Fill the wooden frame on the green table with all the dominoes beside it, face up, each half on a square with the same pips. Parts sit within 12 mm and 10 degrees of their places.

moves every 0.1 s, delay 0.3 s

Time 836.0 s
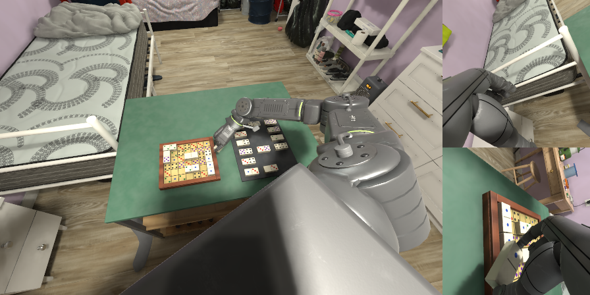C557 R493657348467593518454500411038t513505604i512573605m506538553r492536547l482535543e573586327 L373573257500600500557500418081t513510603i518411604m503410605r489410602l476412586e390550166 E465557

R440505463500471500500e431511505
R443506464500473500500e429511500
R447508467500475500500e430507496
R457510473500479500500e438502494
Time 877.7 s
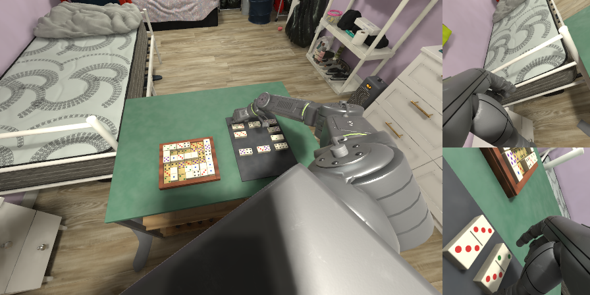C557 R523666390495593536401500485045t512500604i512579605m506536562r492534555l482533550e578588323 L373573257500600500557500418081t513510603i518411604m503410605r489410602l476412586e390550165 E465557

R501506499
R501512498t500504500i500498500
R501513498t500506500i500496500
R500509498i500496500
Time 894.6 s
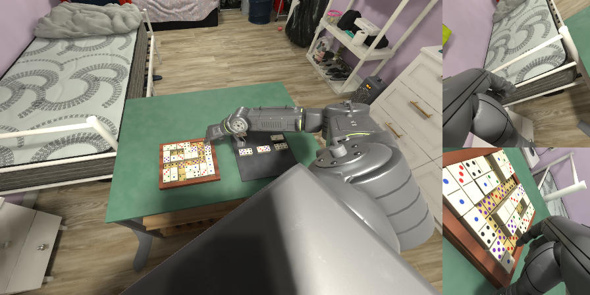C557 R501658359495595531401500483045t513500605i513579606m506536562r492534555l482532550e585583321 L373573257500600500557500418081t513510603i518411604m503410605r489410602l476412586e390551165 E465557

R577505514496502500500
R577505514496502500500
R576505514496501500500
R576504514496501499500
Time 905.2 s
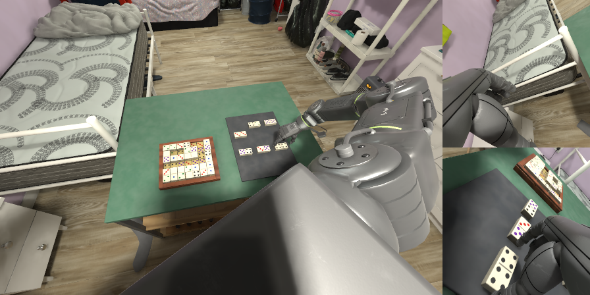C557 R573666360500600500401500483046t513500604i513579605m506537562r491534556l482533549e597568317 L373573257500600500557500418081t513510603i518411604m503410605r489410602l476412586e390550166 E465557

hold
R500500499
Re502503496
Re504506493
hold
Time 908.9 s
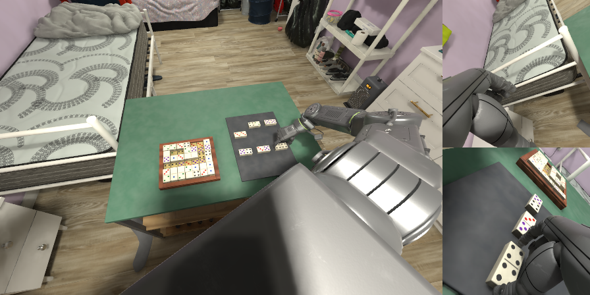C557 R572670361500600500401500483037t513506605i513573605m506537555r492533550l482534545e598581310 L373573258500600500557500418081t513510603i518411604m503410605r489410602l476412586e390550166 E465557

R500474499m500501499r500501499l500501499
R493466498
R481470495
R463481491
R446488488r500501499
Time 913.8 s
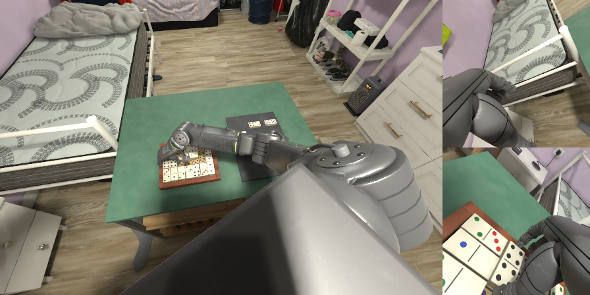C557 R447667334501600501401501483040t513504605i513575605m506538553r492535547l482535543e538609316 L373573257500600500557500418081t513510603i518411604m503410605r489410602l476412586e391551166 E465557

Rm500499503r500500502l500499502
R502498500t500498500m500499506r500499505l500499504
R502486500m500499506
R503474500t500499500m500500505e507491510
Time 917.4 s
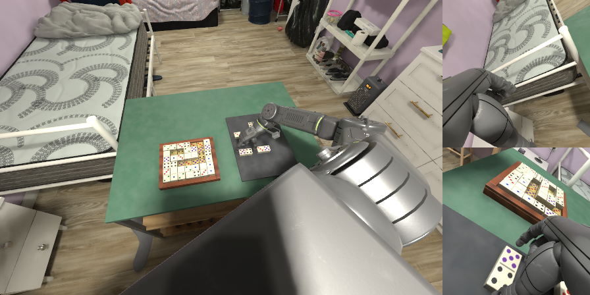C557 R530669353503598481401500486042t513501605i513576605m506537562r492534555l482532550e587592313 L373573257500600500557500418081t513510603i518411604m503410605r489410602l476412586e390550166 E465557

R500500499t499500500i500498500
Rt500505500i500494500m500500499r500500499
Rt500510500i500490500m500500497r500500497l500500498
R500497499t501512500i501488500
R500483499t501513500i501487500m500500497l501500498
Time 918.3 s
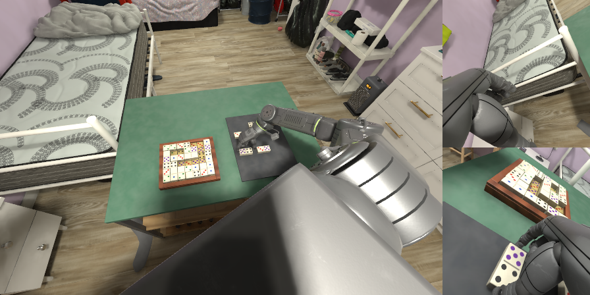C557 R530664353503598481401501487038t513504605i513572606m506537558r492534552l483533547e589590314 L373573257500600500557500418081t513510603i518411604m503410605r489410602l476412586e390550165 E465557

R460488498500536500500m500500498r500500498l500500498
R453492498500542500500m500500498r500500498
R450494497501544501500
R449496497501544502500
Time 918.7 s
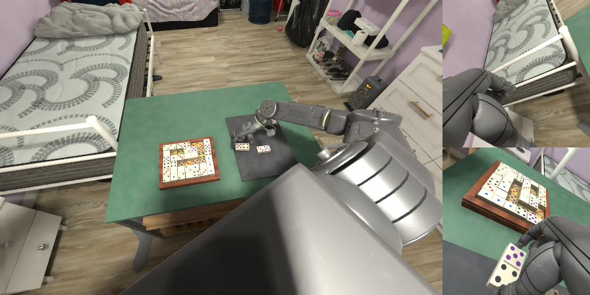C557 R521658353499598481401502514038t513504605i513572606m506537555r492534550l483533545e593584314 L373573257500600500557500418081t513510603i518411604m503410605r489410602l476412586e390550166 E465557

R448498497501543502500m500501499r499501499l500501499
R448500498501544502500
R449503499501545501500
R452505500502544500500
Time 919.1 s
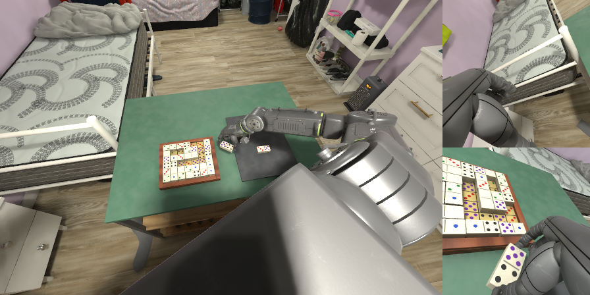C557 R501657352489598484424502565038t513504605i513572606m506537553r492534548l482534544e590589314 L373573257500600500557500418081t513510603i518411604m503410605r489410602l476412586e390550166 E465557

R456507499502540500500
R465510499501533500500i501488499r500501499l500501499
R473512499501525500500
R485509499501515499500
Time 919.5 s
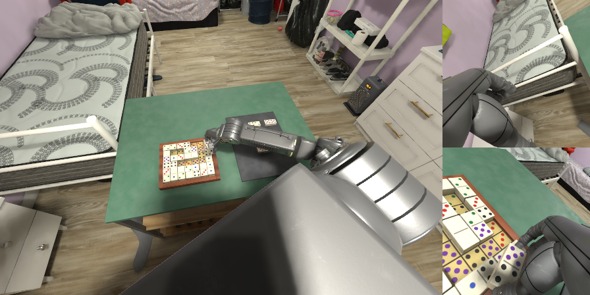C557 R485659352482598492465501594038t513504605i513572606m506538553r491535548l482534543e574610306 L373573257500600500557500418081t513510603i518411604m503410605r489410602l476412586e390550166 E465557

R493505499
hold
R501500500500501500500
hold
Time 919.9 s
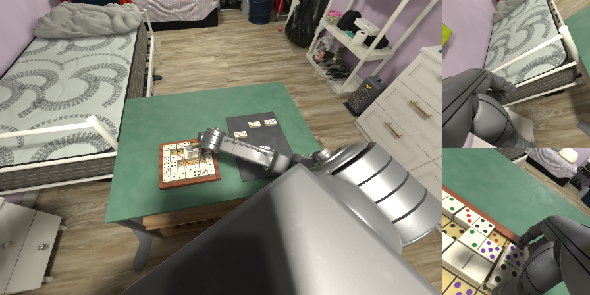C557 R479662352482598496481500598038t513504605i513572606m506538553r492535547l482535542e562617301 L373573257500600500557500418081t513510603i518411604m503410605r489410602l476412586e391550166 E465557

hold
R501502499
R501505499
R502511499
R502514500499500500500t500510500i500491500r500501500
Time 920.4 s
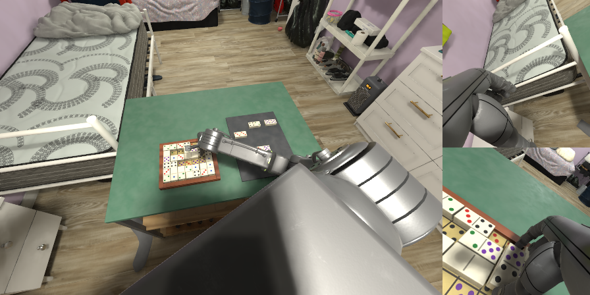C557 R479662352482598496482501598038t513504605i513572606m506538553r492535547l482535542e562617301 L373573257500600500557500418081t513510603i518411604m503410605r489410602l476412586e390550166 E465557

R501513500t500503500i500497500
R501509500t500499500i500501500r500499500
Rt500499500i500501500r500499500
Rt500498500i500502500
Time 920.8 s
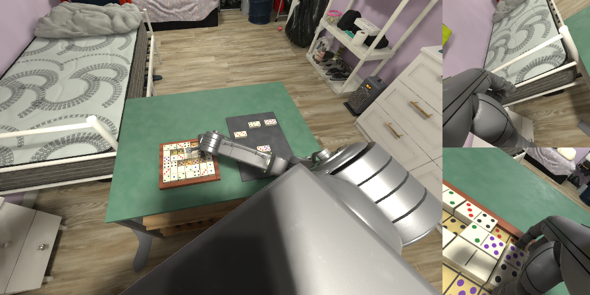C557 R479667352482598495482502598039t513503605i513573606m506538553r492536547l482535542e561618300 L373573257500600500557500418081t513510603i518411604m503410605r489410602l476412586e390550166 E465557

Rt500498500i500502500
Rt500497500i500502500
Rt500499500i500504500m500499503r500500501l500498502
Rm500499506r500499505l500498504
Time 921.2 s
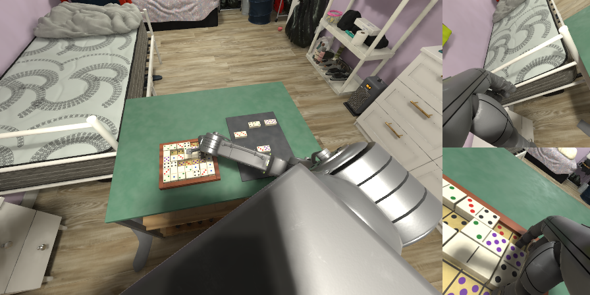C557 R479667352482598495482502598044t513500605i513575606m506538553r492535547l482535542e561618300 L373573257500600500557500418081t513510603i518411604m503410605r489410602l476412586e390550166 E465557

Rm500499506r500499504l500499503
R501491500m500500505l501499505
R501476500m500500504r500501503
R506469503
R516474508r500500503
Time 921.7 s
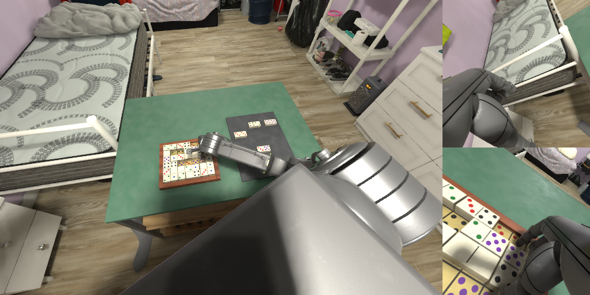C557 R479667352482598495482502598045t513500605i513578606m506536560r492534551l482533547e561618300 L373573257500600500557500418081t513510603i518411604m503410605r489410602l476412586e390550166 E465557

R533485516t500505500i500496500r500499503l500500501e527485509
R548492525t500510500i500490500r500499502e539479509
R559495531501501500500t500511500i500489500e545473508
R564498534t500510500i500490500
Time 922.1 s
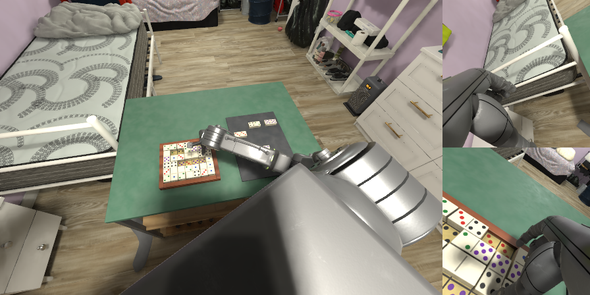C557 R484658355482598495482501598043t513501605i513577606m506536562r492534555l482532549e566615302 L373573257500600500557500418081t513510603i518411604m503410605r489410602l476412586e391550166 E465557

R566499534t500507500i500496500
R565501534500501501500t500501500i500496500
R565502534t500502500
R565503534i500496499
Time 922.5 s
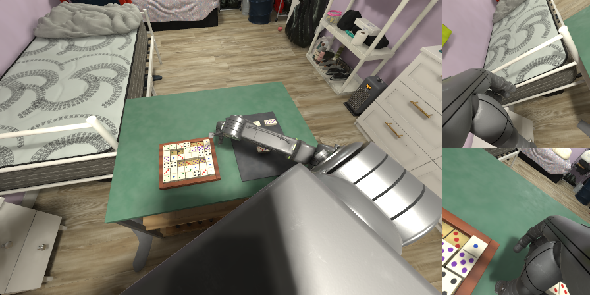C557 R504658366482598496483501599025t513513605i513565606m506536562r492534556l482532550e581606305 L373573257500600500557500418081t513510603i518411604m503410605r489410602l476412586e390551166 E465557

R565504534501501500500t500507499i500492499m500500499r500500498l500501499
R565505534t500501500i500501500m499500500r499500500l500501500
R565505534i500503500
R565504534m500500501r500500501l500500501
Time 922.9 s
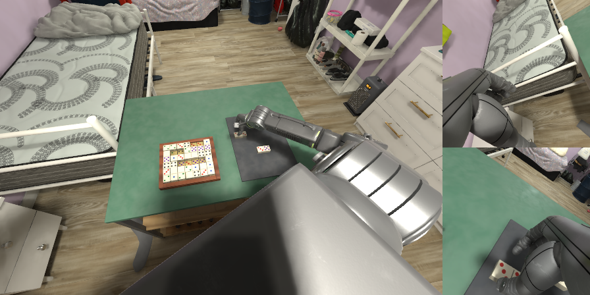C557 R529659379481598496484501599018t513518604i513559605m506536562r492534555l482533549e592595306 L373573257500600500557500418081t513510603i518411604m503410605r489410602l476412586e390550166 E465557

R563506533501502499500i500501500
R560509531
R551512526
R541513521
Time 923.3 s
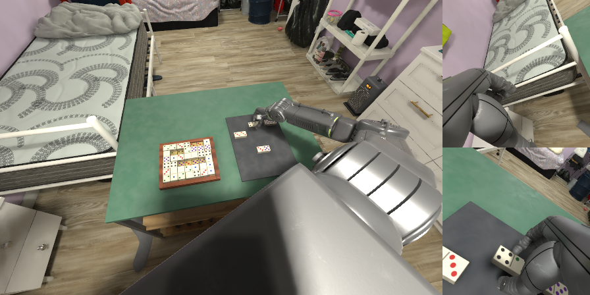C557 R551661391481598497485500599021t513516605i513563605m505536562r492534556l482533550e595586310 L373573257500600500557500418081t513510603i518411604m503410605r489410602l476412586e390550166 E465557

R527511514
R514506507
R505502502500500500500
hold
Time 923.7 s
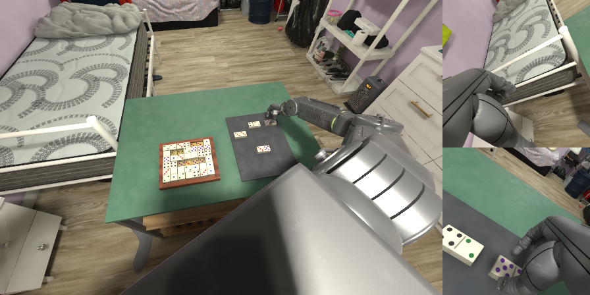C557 R564665398481598497486500599021t513516605i513563605m505536562r492534556l482533550e592588312 L373573257500600500557500418081t513510603i518411604m503410605r489410602l476412586e390550166 E465557

hold
hold
R500506498
R500512497500501500500t500504500i500498500
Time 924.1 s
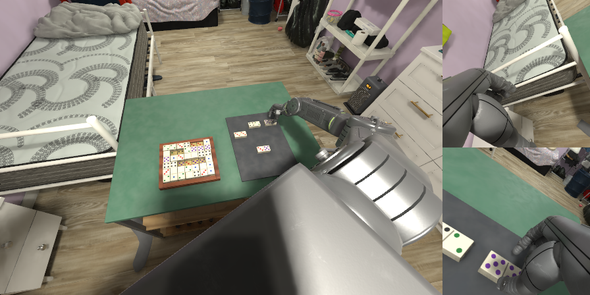C557 R566666399481598497486500599021t513516605i513563605m505536562r492534556l482533550e591589312 L373573257500600500557500418081t513510603i518411604m503410605r489410602l476412586e390550166 E465557

R500514497t500506500i500496500
R500509498t500506500i500496500
R500504499t500505500i500496500
Rt500502500i500499500
Rt500506498i500494499m500500499r500500499l500500499
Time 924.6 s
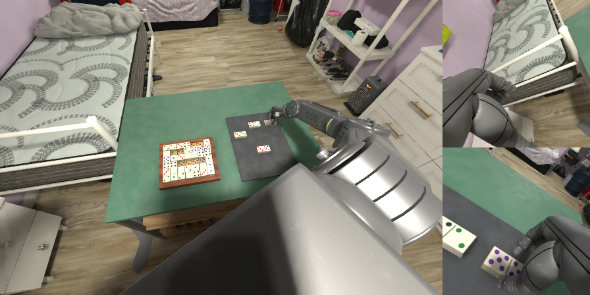C557 R566670398481598497486500599016t513520605i513560605m505536562r492534556l482533550e589592312 L373573257500600500557500418081t513510603i518411604m503410605r489410602l476412586e390550166 E465557

Rt500511497i501490498m500500497r500500497l501500498
Rt501512496i502488497
R500497500t501512497i502488497m500500497r500500497l501500498
R500482500t501512497m500500497l500500498
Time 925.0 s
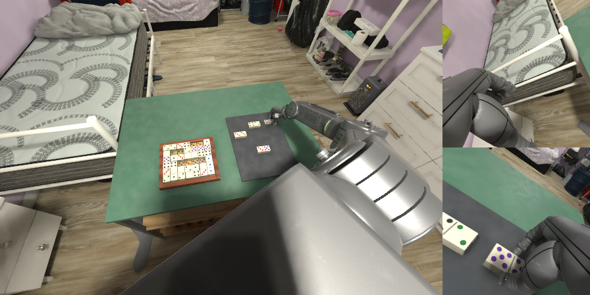C557 R566670398481598497487500599014t513522604i513559605m506536561r492534554l482533549e588592312 L373573257500600500557500418081t513510603i518411604m503410605r489410602l476412586e390550166 E465557

R499468498r500500498l500500498
R489465492m500500497r500500498l500500498
R477474482
R459484471500499500500m500500497r500500498l500501498
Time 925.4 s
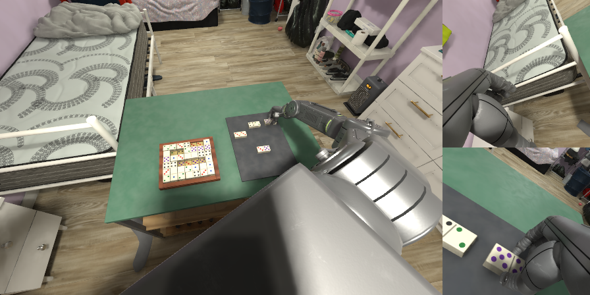C557 R565664398481598497487500599013t513522604i513559605m506536557r492533551l482533546e591589312 L373573257500600500557500418081t513510603i518411604m503410605r489410602l476412586e390550165 E465557

R445489463
R436492458
R434493456500499501500m500501499r500501499l500501498
R435495455
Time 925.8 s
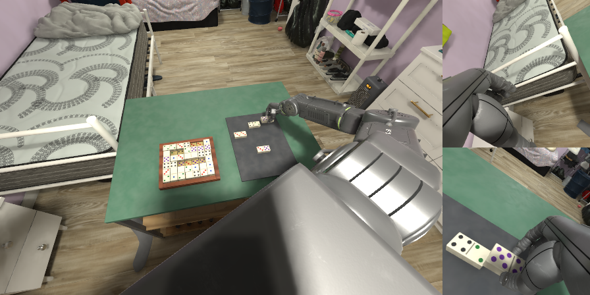C557 R554659391482598497486500599013t513522604i513559605m506537554r492533549l482534545e597581310 L373573257500600500557500418081t513510603i518411604m503410605r489410602l476412586e390550166 E465557

R435496455
R435498456500499501500
R435499457r500501499e476537492
R434501456
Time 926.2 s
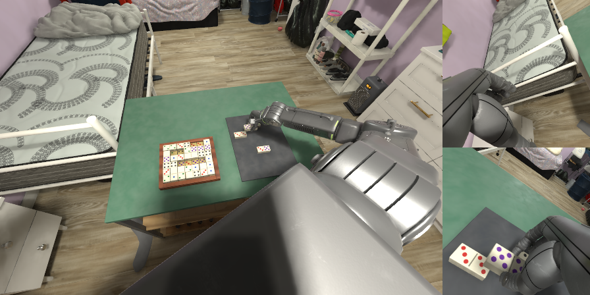C557 R531657375482598497485500599014t513522604i513559605m506537553r492534548l482535543e596589306 L373573257500600500557500418081t513510603i518411604m503410605r489410602l476412586e390550166 E465557

R434502456500499501500
R435504456500498501500
R436505456t502512497i501488497r499501499
R439506458
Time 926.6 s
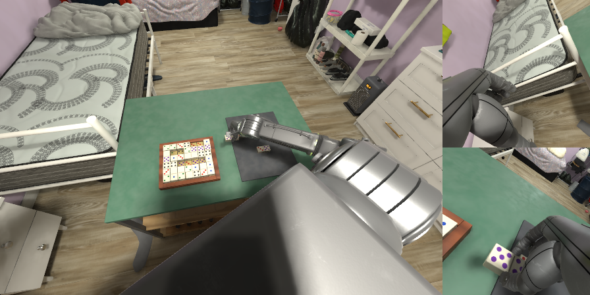C557 R505657358481598497484500599014t513522604i513559605m506537553r492535547l482535543e587603302 L373573257500600500557500418081t513510603i518411604m503410605r489410602l476412586e390550166 E465557

R443507461e454528490
R453509468500499500500
R465510476
R480507486
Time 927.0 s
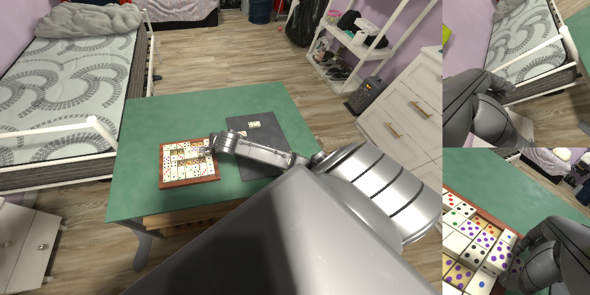C557 R484660344481598497483500599014t513522604i513559605m506537553r491536547l482535542e571616298 L373573257500600500557500418081t513510603i518411604m503410605r489410602l476412586e390550166 E465557

R492503494500499501500
hold
hold
hold
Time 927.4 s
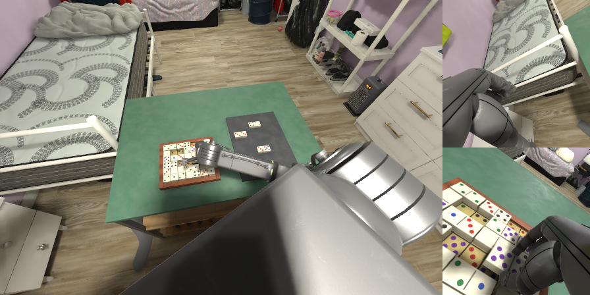C557 R477662340481598497482499598014t514522604i513559605m506537553r491536547l482535542e563620296 L373573257500600500557500418081t513510603i518411604m503410605r489410602l476412586e390550166 E465557

hold
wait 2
R502500500
hold
Rt500512497
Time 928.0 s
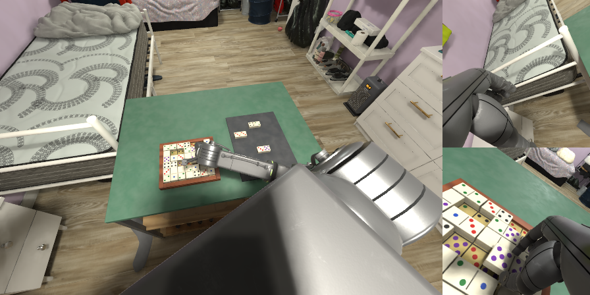C557 R477662340481598497482499598014t514522604i513559605m506537553r491536547l482535542e563620296 L373573257500600500557500418081t513510603i518411604m503410605r489410602l476412586e390550166 E465557

hold
hold
R501501499
R501502499500499499500
R501504499
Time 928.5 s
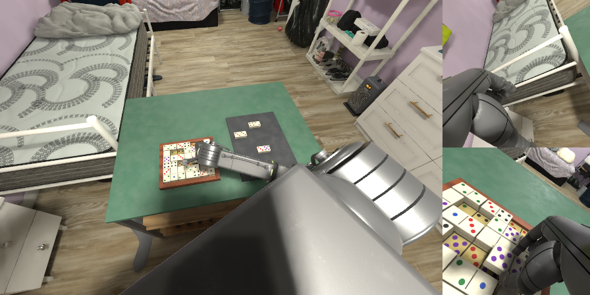C557 R477662340481598497482499598014t513522604i513559605m506537553r491536547l482535542e564620296 L373573257500600500557500418081t513510603i518411604m503410605r489410602l476412586e390550166 E465557

R501504499t501509498i501491498
R501505499t500503499i500497499
R501504500t500499500i500501500
R501503500t500499500i500501500
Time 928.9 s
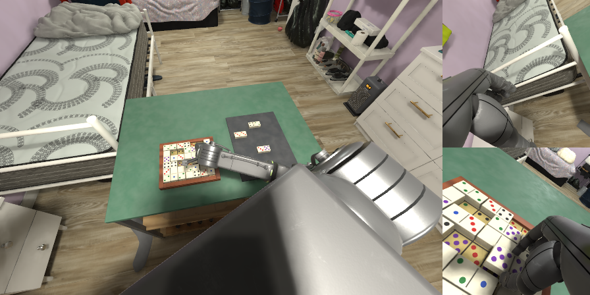C557 R477663340482598497481500598014t513522604i513559605m506537553r491536547l482535542e563620296 L373573257500600500557500418081t513510603i518411604m503410605r489410602l476412586e390550166 E465557

Rt500498500i500502500
Rt500498500i500502500
Rt500498500i500502500
Rt500497500i500501500m500499504r500499503l500499503
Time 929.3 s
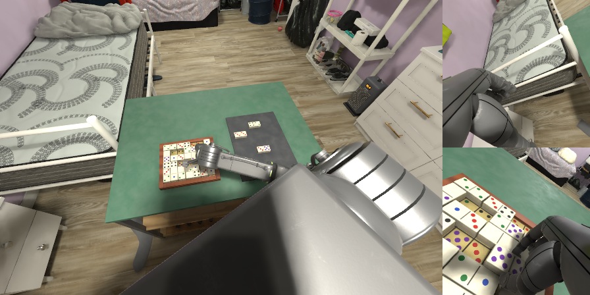C557 R477665340482598497481500598017t513520604i513561605m506537553r491536547l482535542e563620295 L373573257500600500557500418081t513510603i518411604m503410605r489410602l476412586e390550166 E465557

Rm500500505
R502498500t500498500m500500505r500498506l501498505
R502489500m500500505l500499502
R503480501r500500503l500500501
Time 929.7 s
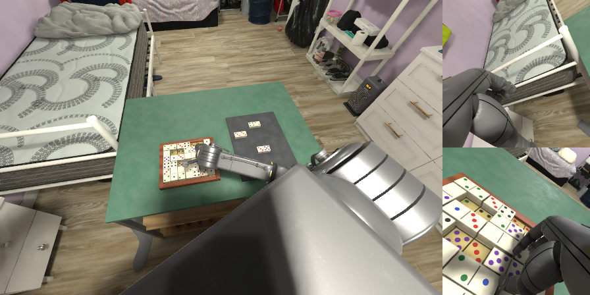C557 R477665340482598497481500598020t513517604i512562605m506537556r491535549l481534545e563620295 L373573257500600500557500418081t513510603i518411604m503410605r489410602l476412586e390550166 E465557

R511478507501500499500m500500503r500500502l500500501
R521483516501500498500
R536490528501501497500r500500502
R549495539501501495500l501500501e532477517
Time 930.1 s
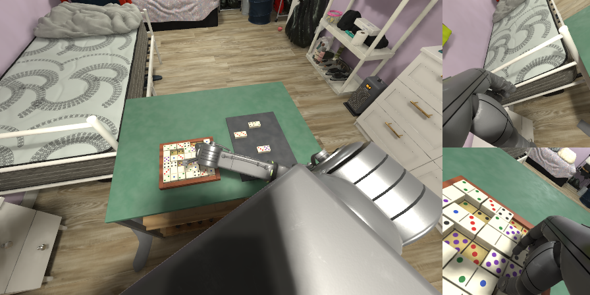C557 R478661340482598497481500598021t512516604i512562605m506537561r491534553l481533547e565619297 L373573257500600500557500418081t513510603i518411604m503410605r489410602l476412586e390550166 E465557

R556499545501501494500l501500501e535473518
R559502546501501493500l500500501e533471517
R559506546501501494500l500500501
R558508546501501494500
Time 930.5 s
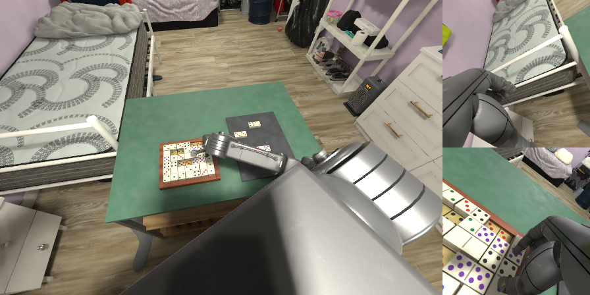C557 R490658350486599498482499598021t512516604i513563605m506537562r491534555l482533549e574612302 L373573257500600500557500418081t513510603i518411604m503410605r489410602l476412586e390550166 E465557

R555511544501501494500
R551513540501500494500
R542515533501500495500
R532514525501500496500
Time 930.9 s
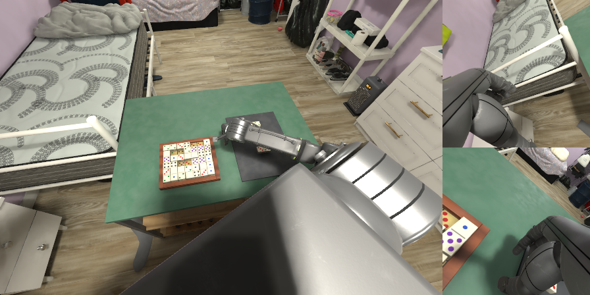C557 R510660366493600499482500598021t512516604i513563605m506537562r491534556l482533549e583603306 L373573257500600500557500418081t513510603i518411604m503410605r489410602l476412586e390551166 E465557

R519510514
hold
hold
hold
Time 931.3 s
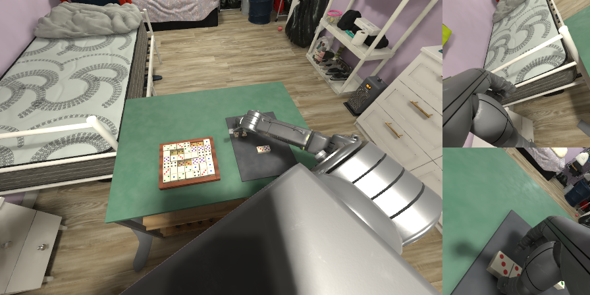C557 R525666378499600500482500598021t512516604i513563605m506537562r491534556l482533550e585600307 L373573257500600500557500418081t513510603i518411604m503410605r489410602l476412586e390550166 E465557

hold
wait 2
R499500499
hold
hold
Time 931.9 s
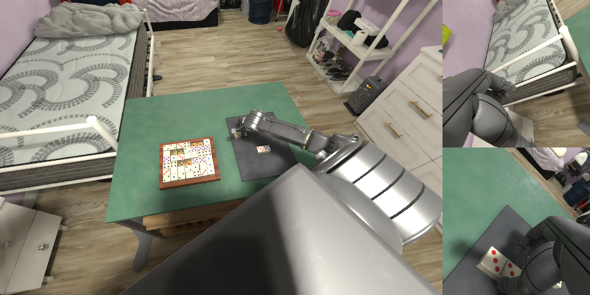C557 R526666378499600500482500598021t512516604i513563605m506537562r491534556l482533550e585600307 L373573257500600500557500418081t513510603i518411604m503410605r489410602l476412586e390550166 E465557

hold
R500506499500501500500
R501511499t500502500i500498500
R501512499t500505500i500495500
R501508500500500499500
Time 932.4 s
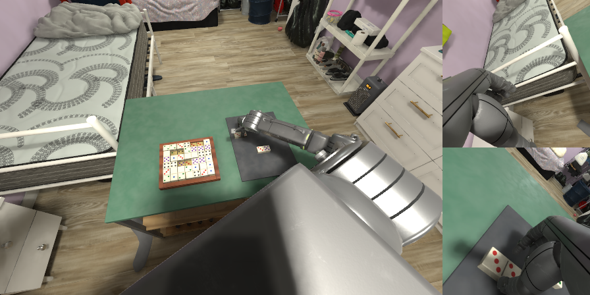C557 R525666378500600500482500598021t512516604i513563605m506537562r491534556l482533550e585601307 L373573257500600500557500418081t513510603i518411604m503410605r489410602l476412586e390550166 E465557

R500504499t500504500i500495500
Rt500501500i500499500
Rt501505499i501495499m500500499r500500499
Rt501510498i502490498m500500497r500500497l501500498
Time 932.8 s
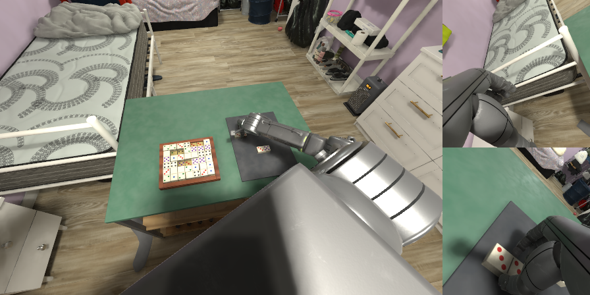C557 R525670378500600500483500599016t512519604i512559605m506537562r491534556l482533550e583603307 L373573257500600500557500418081t513510603i518411604m503410605r489410602l476412586e390550166 E465557

Rt501511497i502488497
R501497500t501512497i501488497m500500497
R501483500i501488497m500500497r500500498l501500498
R499468499r500500498
R490465496m500500497r500500498l500500498e507488508
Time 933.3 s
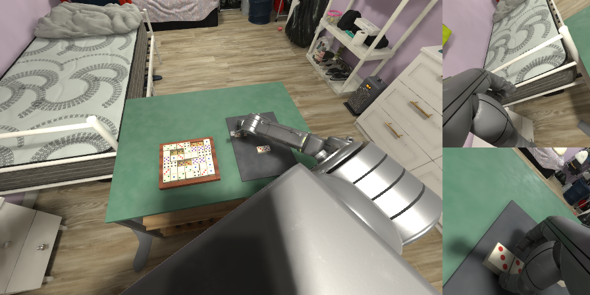C557 R525670378500600500483500599014t513521604i513558605m506537559r491534553l482533548e583603307 L373573257500600500557500418081t513510603i518411604m503410605r489410602l476412586e390550166 E465557

R478472493e496497508
R461482488m500500498r500500498l500500498e481510507
R447488484m500500498r500500498e469519505
R439493482
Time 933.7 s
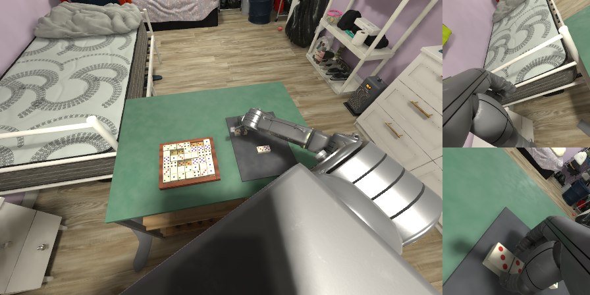C557 R523661377500600500483500599014t513521604i513558605m506537556r492534551l482533546e585599309 L373573257500600500557500418081t513510603i518411604m503410605r489410602l476412586e390551166 E465557

R437495481500499501500
R437499481m500501499r500501499l500501499
R438501481
R440505482
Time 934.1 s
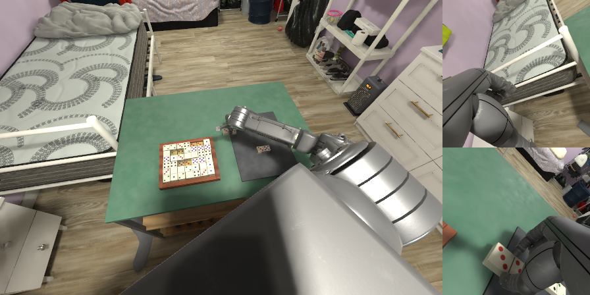C557 R506657372501600500483500599014t513521604i513558605m506537554r492534549l482533544e573607310 L373573257500600500557500418081t513510603i518411604m503410605r489410602l476412586e390550166 E465557

R445507483
R455510486r500501499l500501499
R467511489
R481509493
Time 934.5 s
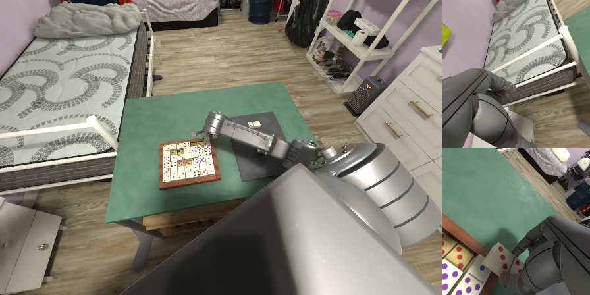C557 R484658366500600500482500598014t513521604i513558605m506538553r492534548l482534543e556613310 L373573257500600500557500418081t513510603i518411604m503410605r489410602l476412586e390550166 E465557

hold
hold
hold
hold
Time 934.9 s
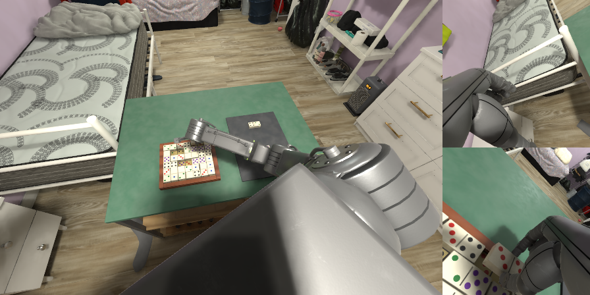C557 R473662363500600500482500598014t513521604i513558605m506538553r492535547l482535542e547615309 L373573257500600500557500418081t513510603i518411604m503410605r489410602l476412586e391551166 E465557

hold
R502499500
R503500501
hold
R502500500
hold
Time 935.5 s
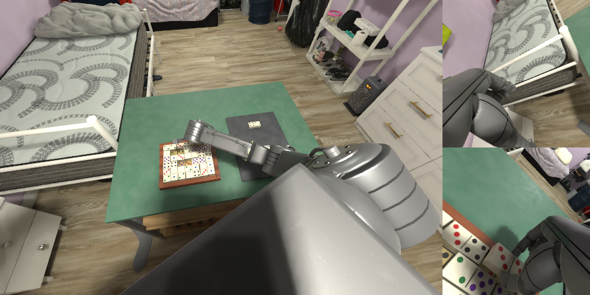C557 R473662363500600500482500598014t513521604i513558605m506538553r492535547l482535542e548615309 L373573257500600500557500418081t513510603i518411604m503410605r489410602l476412586e391551166 E465557

hold
R501501499
R501503499501499500500
R501505499e501499502
R501506499t501509498i501491498r500501500
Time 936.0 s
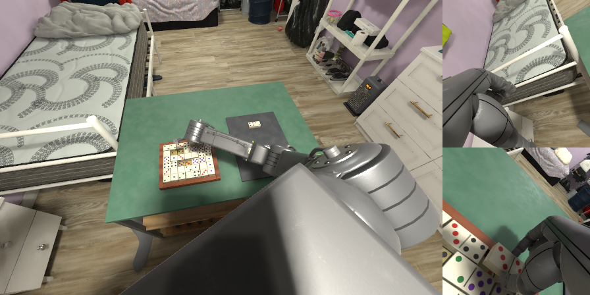C557 R473662363500600500482500598014t513521604i513558605m506538553r492535547l482535542e548615309 L373573257500600500557500418081t513510603i518411604m503410605r489410602l476412586e391551166 E465557

R501505500t500503500i500497500
R501505500t500499500i500501500r500499500
Rt500499500i500501500r500499500
Rt500498500i500502500
